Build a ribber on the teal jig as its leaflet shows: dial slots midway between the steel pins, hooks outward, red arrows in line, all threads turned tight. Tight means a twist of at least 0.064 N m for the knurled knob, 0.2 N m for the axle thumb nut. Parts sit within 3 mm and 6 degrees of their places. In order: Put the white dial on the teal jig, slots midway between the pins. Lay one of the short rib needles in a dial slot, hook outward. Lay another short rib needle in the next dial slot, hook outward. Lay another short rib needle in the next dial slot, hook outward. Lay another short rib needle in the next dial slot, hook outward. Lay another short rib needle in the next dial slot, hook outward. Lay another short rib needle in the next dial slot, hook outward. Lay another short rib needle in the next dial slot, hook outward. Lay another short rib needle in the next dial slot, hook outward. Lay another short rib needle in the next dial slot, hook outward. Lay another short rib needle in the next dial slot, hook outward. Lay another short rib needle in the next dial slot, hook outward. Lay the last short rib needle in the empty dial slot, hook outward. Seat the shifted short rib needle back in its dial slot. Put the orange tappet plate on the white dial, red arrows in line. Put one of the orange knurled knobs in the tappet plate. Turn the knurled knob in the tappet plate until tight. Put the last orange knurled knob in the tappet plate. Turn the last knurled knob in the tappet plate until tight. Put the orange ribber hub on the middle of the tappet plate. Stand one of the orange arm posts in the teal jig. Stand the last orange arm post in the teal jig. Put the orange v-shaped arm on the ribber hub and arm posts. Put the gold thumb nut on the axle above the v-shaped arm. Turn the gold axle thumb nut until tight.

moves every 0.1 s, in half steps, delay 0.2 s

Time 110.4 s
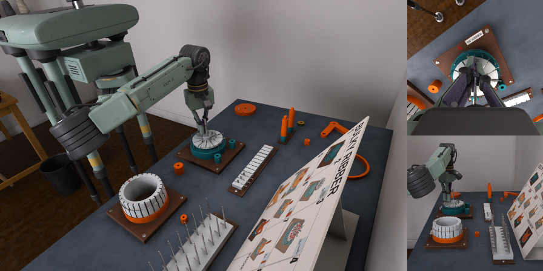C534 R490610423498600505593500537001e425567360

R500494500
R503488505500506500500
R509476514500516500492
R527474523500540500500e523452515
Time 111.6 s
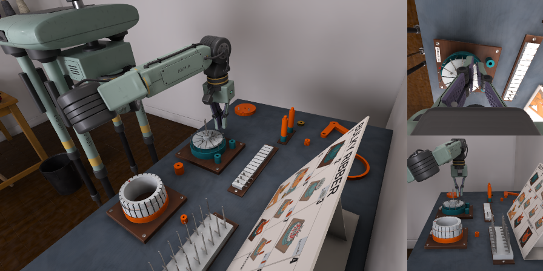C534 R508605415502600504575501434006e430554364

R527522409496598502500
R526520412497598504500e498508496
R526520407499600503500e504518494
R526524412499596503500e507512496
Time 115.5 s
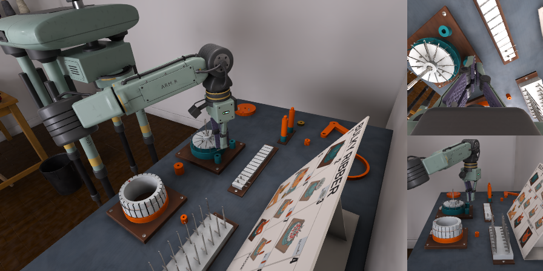C534 R502604393501600500552499415001e418561361

R424502535501396502500e440498505
R428500540501398502500e451506504
R434500548501396502500e459498507
R448502559501396502500e484502503
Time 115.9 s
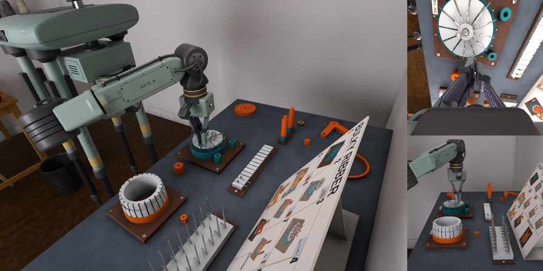C534 R486604401501600500596499472001e406561362

R465500566501398502500e508502498
R491502564504400503500e538498497
R523504556507400505500e573508491
R535512536508420507500e576512492
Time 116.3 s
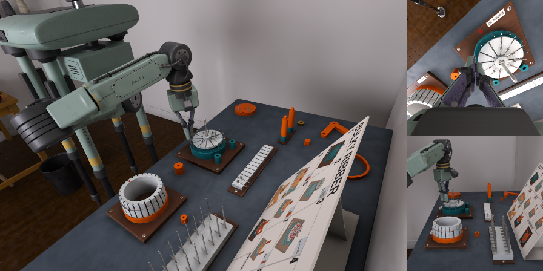C534 R479604414500600500589500545001e407561362

R529522519506448504500e542498500
R517522507503472501500e515488504
R507512501e501494502
R503506501
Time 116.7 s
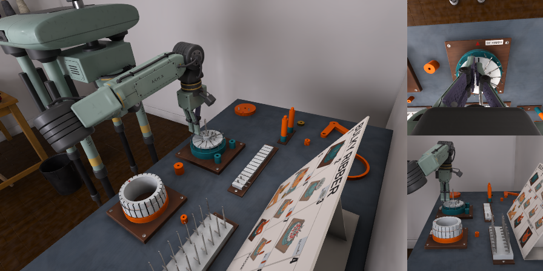C534 R484608419496600503564501577001e417562361

R500502500
hold
hold
R502502504
R505502506
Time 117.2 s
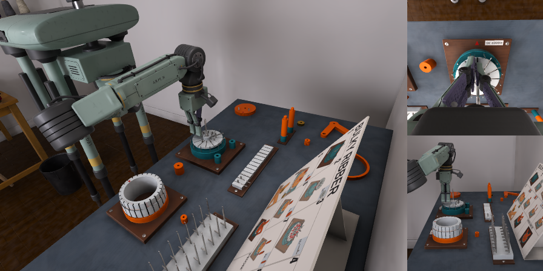C534 R485609419496600503562500579001e417561361

R505502506
hold
hold
hold
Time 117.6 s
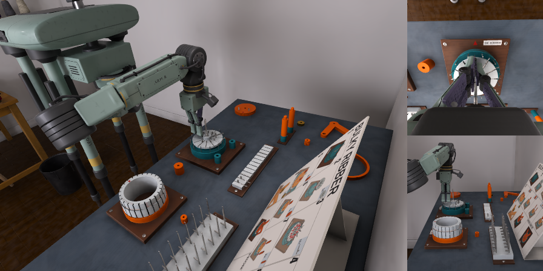C534 R486609420496600503562500579001e419561361

hold
R500502500
R500504500
R500504500
R500504500
hold
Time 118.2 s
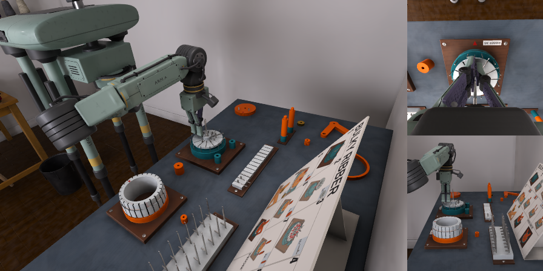C534 R486610420496600503562500578001e419561361

hold
hold
R500500500500500500510
hold
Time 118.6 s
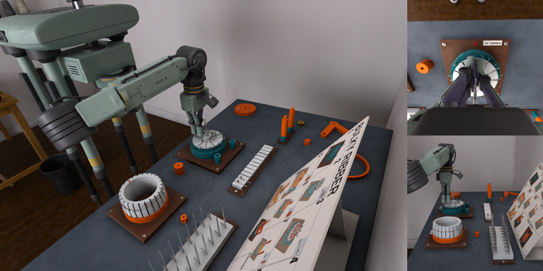C534 R486610420496600503562500578001e419561361

R500498500500500500504
R499496498
R494488496500508500500
R484474494500520500500
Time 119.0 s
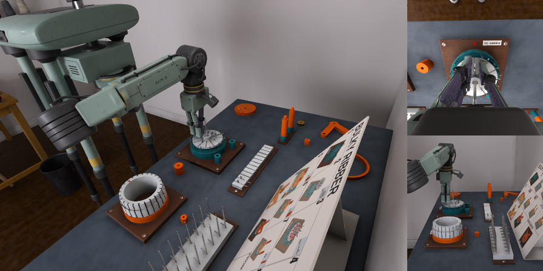C534 R486609420496600503562500578011e419561361

R472472483500546500500e444472509
R460484468500574500500e412468516
R468494453500594500500e409468522
R495498440500600500500e429468523
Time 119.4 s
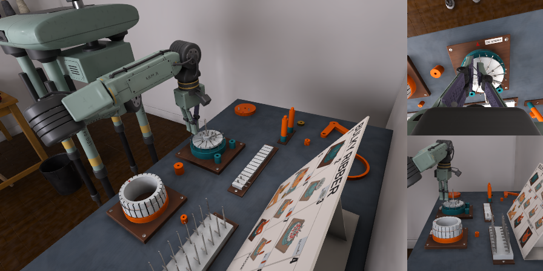C534 R482605417497600504579500561006e413558362

R524500430500602500500e469488510
R541504433500600500500e500500500
R551508440498602501500e522510491
R557512443496604502500e535498494
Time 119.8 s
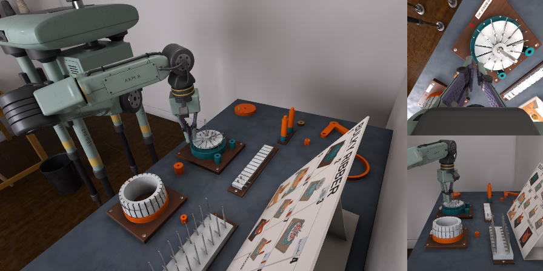C534 R483605403501600506599500485006e399553366

R561514448496602502500e542504491
R561514448496602500500e544500494
R561514448496602502500e548512490
R560514446496604502500e551502495
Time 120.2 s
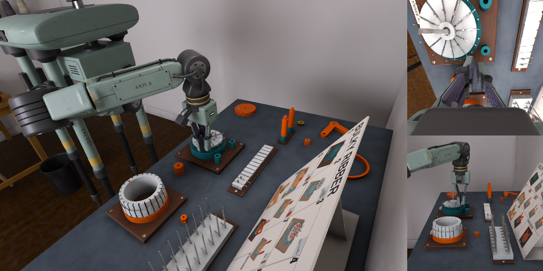C534 R495608391502600503562501422006e407554364

R561516448498602501500e551506495
R561516448498604501500e553514494
R559518451499600503500e553506499
R558520450499596503500e551494504
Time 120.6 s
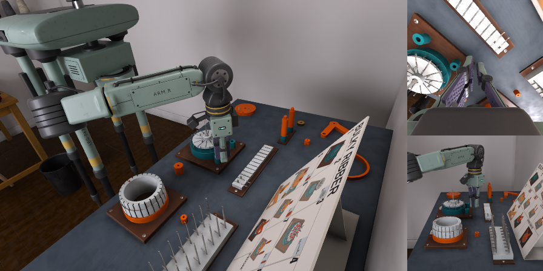C534 R508611380501600501492501400006e418556363

R546526462498576501500
R527536478497546499500
R512538492499518498500
R504524498
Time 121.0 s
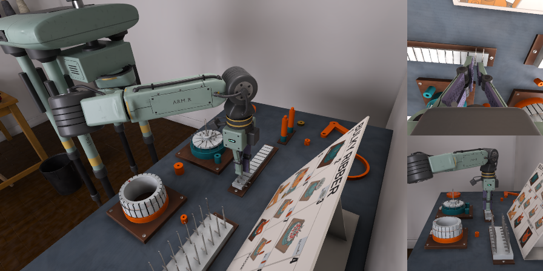C534 R517617372500600500441500419006e427556363

R503510501
R501504502
R501504502
hold
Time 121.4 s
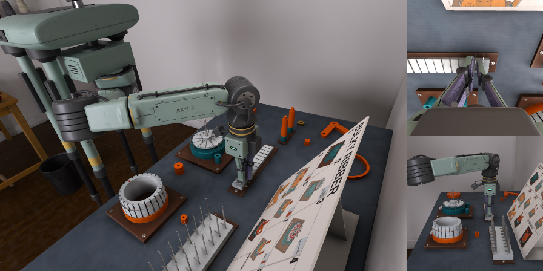C534 R518620372500600500439501420006e427558363

hold
hold
R500500500500500500494
hold
hold
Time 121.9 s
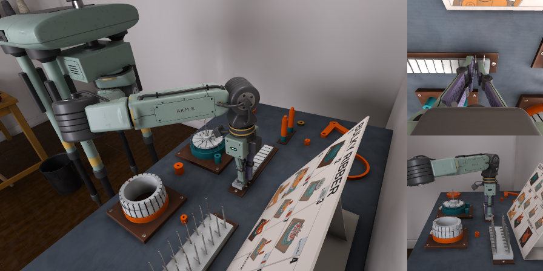C534 R518620372500600500440501420005e427558363

hold
hold
hold
R500498500
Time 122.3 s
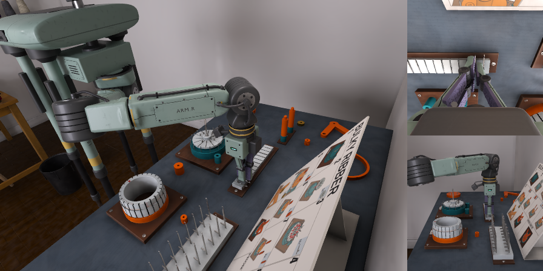C534 R518620372500600500440501420001e427558363

R500496500
R500490500
R500484500
R497472504500494500500
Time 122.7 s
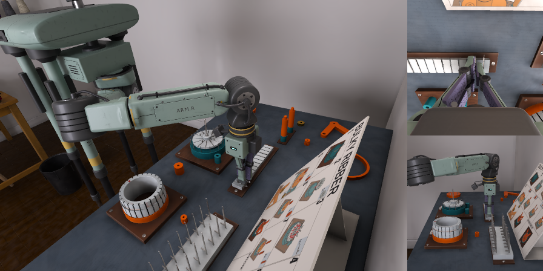C534 R517620372500600500440500420001e427558363

R495456507500484500500e495476509
R485452519500460500500e490478507
R474460533500426500500e482494500
R467474543501404502500e479510494
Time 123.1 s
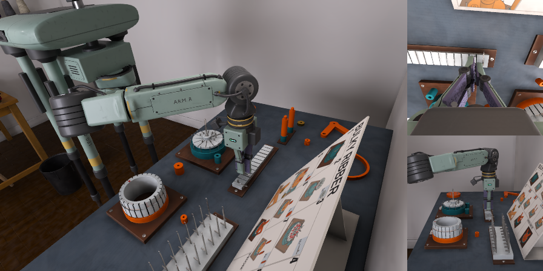C534 R516611374501600500452500412001e426554364

R464478544501396502500e481516494
R462480545501396502500e479518493
R459482544500394500500e479520493
R458488541501394502500e480526492
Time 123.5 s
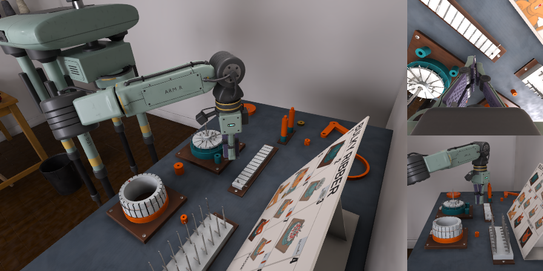C534 R509606383500600500522500402001e421557363

R452496539501394502500e476528492
R450500538501396502500e466506499
R449500536501396502500e466506499
R449500536501394502500e463498502
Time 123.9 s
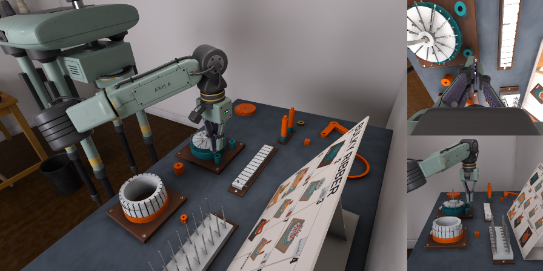C534 R499605391500600500583500445001e415561361

R449502536501394502500e467506501
R449500536501396502500e464496504
R450500538501392502500e466500503
R455500540501394502500e470492506
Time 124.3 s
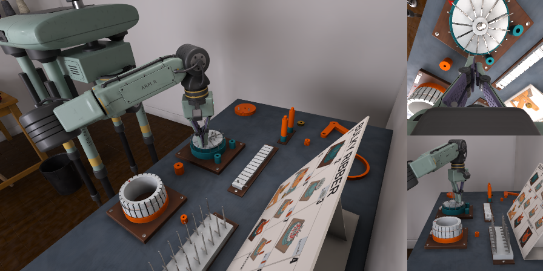C534 R488605399500600500598500518001e408561362

R464500544503396501500e487504502
R481500547504396503500e509496500
R505504547504394507500e548498494
R521510539504412509500e568512489
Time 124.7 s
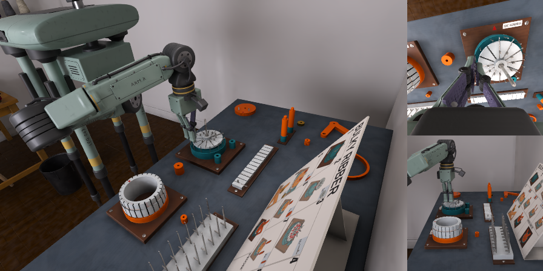C534 R480604408500600500558500581001e404561362

R519522526504442507500e549512492
R509522514501472502500e518496500
R503514505500490500500e498482505
Re492480506
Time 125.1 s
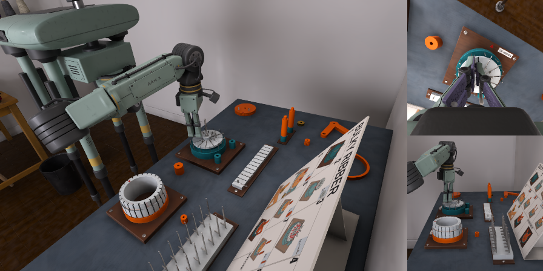C534 R484608414495600500516500599001e415561361

hold
hold
hold
R500502504
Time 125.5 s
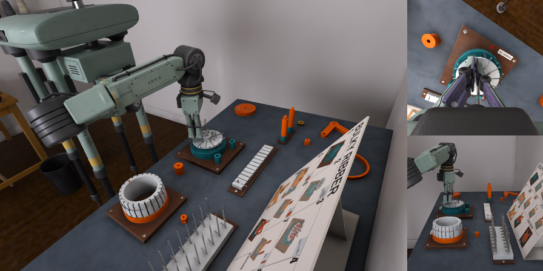C534 R484609414495600501515500599001e414559362

R500504509
R502502508
hold
R500500500
hold
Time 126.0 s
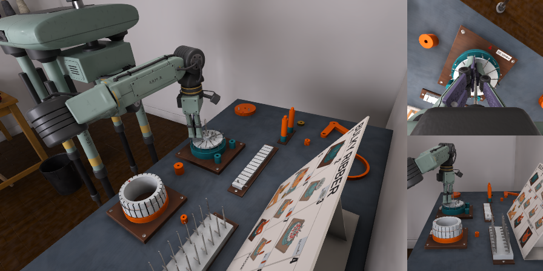C534 R484609415495600501515500599001e415559362

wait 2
R500502500
R500504500
R500504500500498500500
R500504500
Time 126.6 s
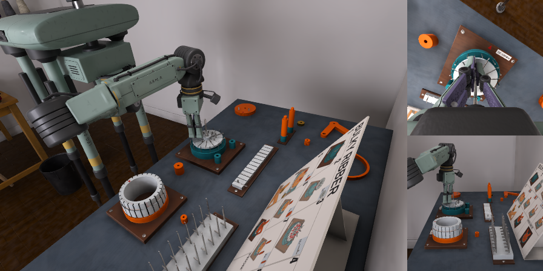C534 R484609415495600501515500599001e415559362

hold
hold
hold
R500500500500500500510
hold
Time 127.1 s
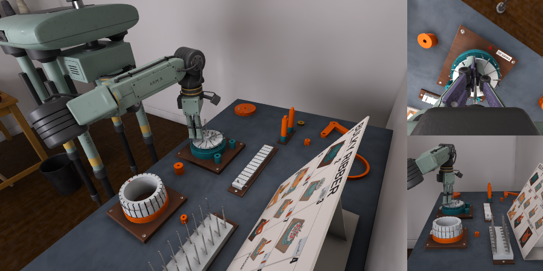C534 R484610415495600501514500599001e415559362

R500498500
R500494500
R497488495500510500500
R491476486500526500492
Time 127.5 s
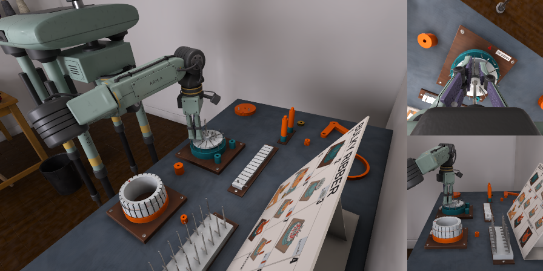C534 R484609415495600501514500599016e415559362

R483474475500550500500e453470514
R480484463500578500500e432462520
R487494455500598500500e434462523
R507498450500604500500e463488511
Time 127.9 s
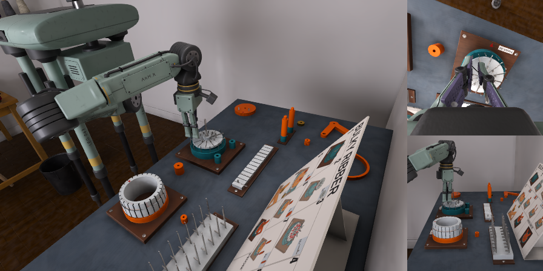C534 R482605412495600502539500592007e410556363

R526502449500606500500e490498503
R539506452497606499500e510512493
R542508453496604500500e518512491
R543510455497604499500e521512492
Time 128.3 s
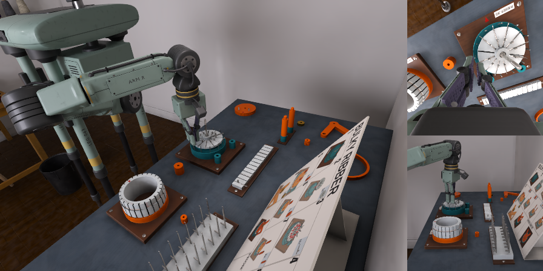C534 R485605400498600505595500531006e402553365

R543510455497604499500e522504496
R543512455497606499500e524506495
R543510455498604501500e526496498
R543510455498604501500e530508494
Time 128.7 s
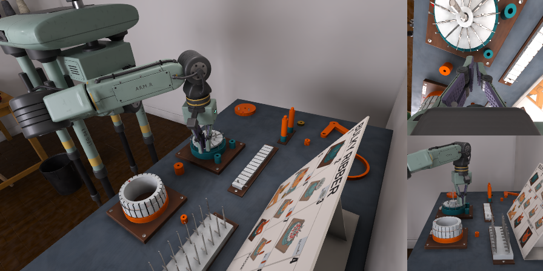C534 R494608390501600504590501455006e407555364

R543510455496604502500
R543512455496606502500e535498499
R543512455496604502500e536506496
R544512454498606501500e538500499
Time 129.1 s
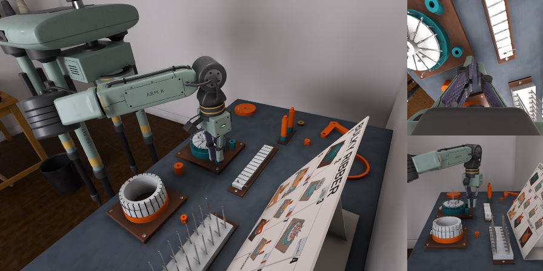C534 R503610381501600501535501406006e414555363

R544512454498606501500e537494502
R541512456498602501500e537512498
R533522464500584500500e530524494
R519540480500550500500
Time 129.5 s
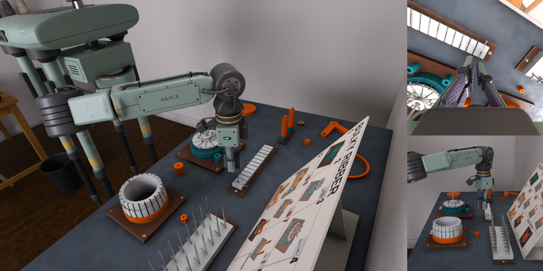C534 R512612371500600500460500409006e422556363

R507538492497522499500
R502522499499506498500
R500510500
R500506500500500500500
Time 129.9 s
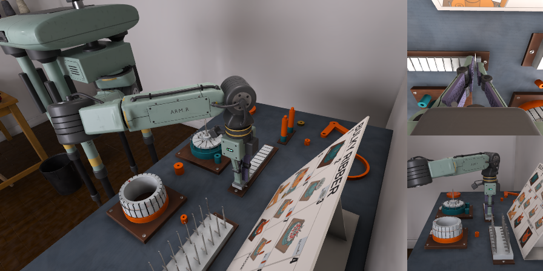C534 R515619368500600500439500420006e425560362

hold
hold
R500500500
hold
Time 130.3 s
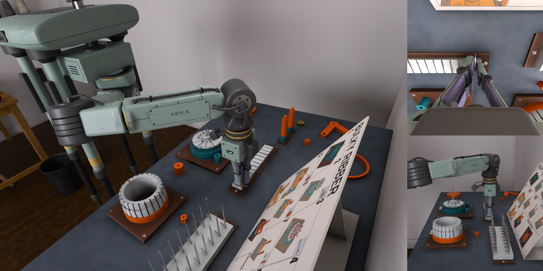C534 R515620368500600500439500421006e425560362

hold
R500500500500500500494
hold
hold
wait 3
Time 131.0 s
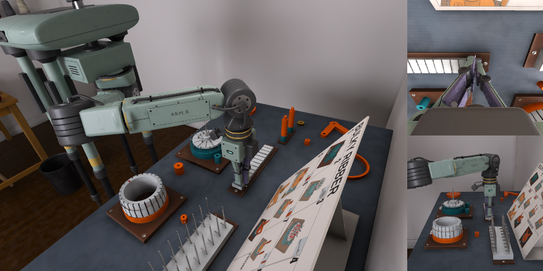C534 R515620368500600500439500421001e425560362

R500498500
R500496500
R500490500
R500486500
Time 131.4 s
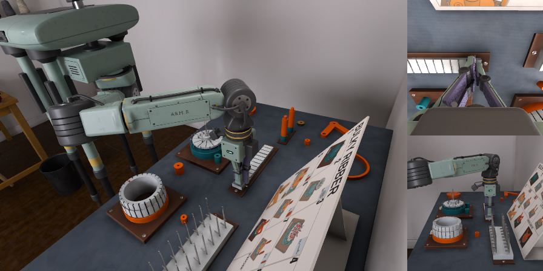C534 R515620368500600500439500421001e425560362

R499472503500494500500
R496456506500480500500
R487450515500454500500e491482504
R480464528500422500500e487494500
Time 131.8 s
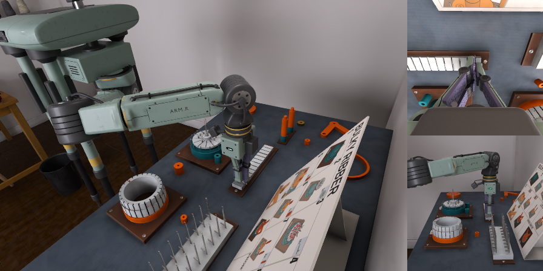C534 R515615369500600500442500419002e424558362

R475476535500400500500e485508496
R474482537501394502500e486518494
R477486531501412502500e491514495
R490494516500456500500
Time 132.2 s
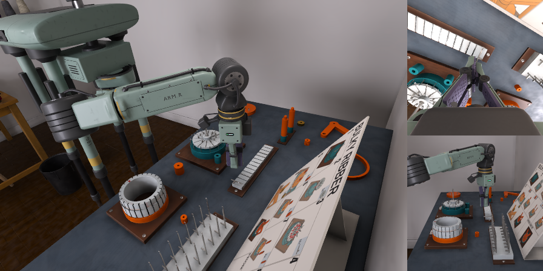C534 R510608374501600500497500400000e421559362

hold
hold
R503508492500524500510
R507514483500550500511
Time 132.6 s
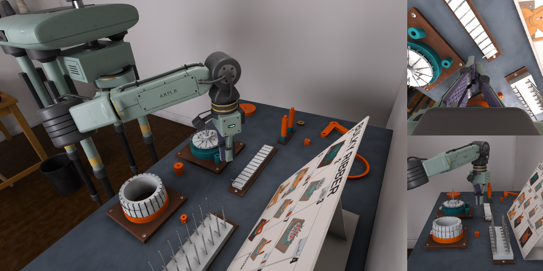C534 R508607377501600500526500404000e420560362

R511522472500576500500e504490503
R514528469500590500516e504486505
R513530467500594500500e506490504
R512532470500584500500e507498501
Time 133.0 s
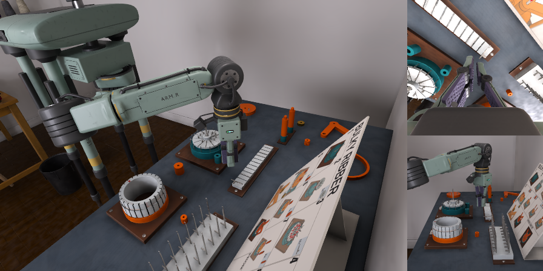C534 R510610373500600500486500401013e421558362

R506534481500554500500e504504498
R504534494500524500500
R500524500
hold
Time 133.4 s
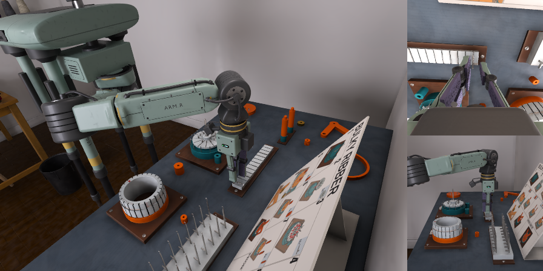C534 R512617368500600500440500420018e422559362

R500502500499500498500
hold
hold
hold
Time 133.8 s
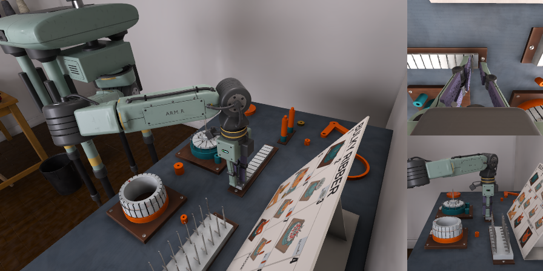C534 R512619368500600500439500421018e422560362

hold
R498502501
R496506502
R496506502
R499506503
R498504501
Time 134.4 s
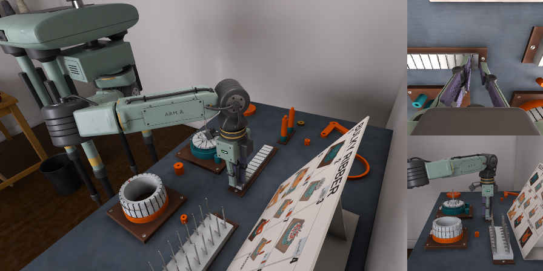C534 R512620369500600500439500421018e421560362

R497502499
R498500496
R498500496
R497500495
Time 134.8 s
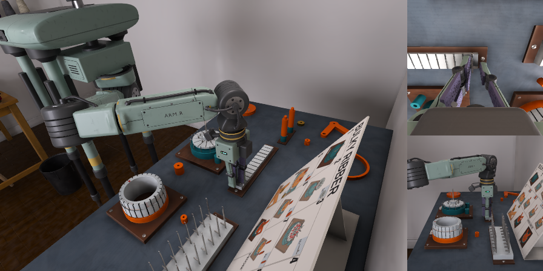C534 R511621369500600500439500421018e421560361

hold
R498500496
hold
hold
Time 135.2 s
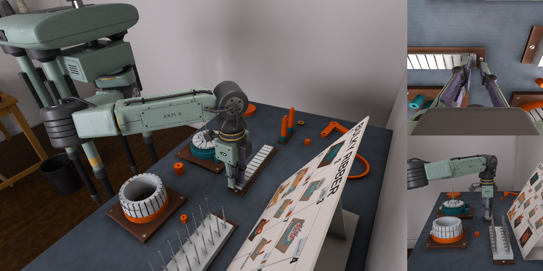C534 R511621368500600500439500421018e421560361

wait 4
R501498502
R501498502502500499500
R500500500506500495500
R499502498514500491500
